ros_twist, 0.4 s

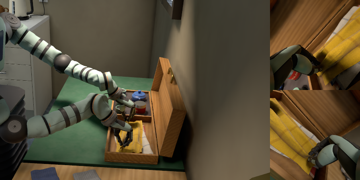R 642 -154 825, 8 1 -100, 100 0 8, 0, tips 12 29 104, 19 40 104, 3 40 105. L 652 43 825, 7 0 -100, -100 -1 -7, 1, tips 12 -30 105, 17 -42 105, 3 -44 106. Base. Camera 630 -1145 1483, 3 92 -40, 100 0 8

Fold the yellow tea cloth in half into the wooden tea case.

right_twist: {linear: {x: 0.000, y: 0.000, z: 0.000}, angular: {x: 0.00, y: 0.00, z: 0.00}}
right_gripper: {position: 0.041}
right_thumb: {thumb_x: -0.001, thumb_y: -0.029, thumb_z: 0.002}
right_index: {index_x: -0.002, index_y: 0.036, index_z: -0.001}
right_middle: {middle_x: 0.001, middle_y: 0.030, middle_z: -0.001}
left_twist: {linear: {x: 0.000, y: 0.000, z: 0.000}, angular: {x: 0.00, y: 0.00, z: 0.00}}
left_gripper: {position: 0.040}
left_thumb: {thumb_x: -0.001, thumb_y: 0.032, thumb_z: 0.002}
left_index: {index_x: -0.001, index_y: -0.035, index_z: 0.001}
left_middle: {middle_x: 0.000, middle_y: -0.033, middle_z: 0.000}
cmd_vel: {linear: {x: 0.000, y: 0.000}, angular: {z: 0.000}}
